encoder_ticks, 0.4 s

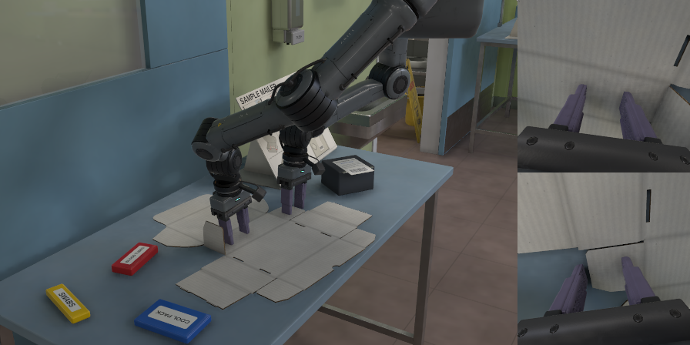R joints -4 9 -35 89 -28 -75 96, 311 -47 864, 4 6 -100, 54 84 7, 49. L joints 43 20 -71 57 -64 -27 75, 446 129 869, -9 -12 -99, 60 79 -15, 47. Torso joints 659. Base. Camera 251 1482 1574, 9 -92 -37, -100 -9 -2
2005,2154,1644,3064,1733,1192,3146,49,2534,2272,1238,2702,1314,1740,2907,47,659,0,0,2048

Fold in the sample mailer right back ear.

2049,2198,1528,3073,1829,1207,3182,48,2531,2270,1237,2689,1324,1752,2893,48,658,0,0,2048
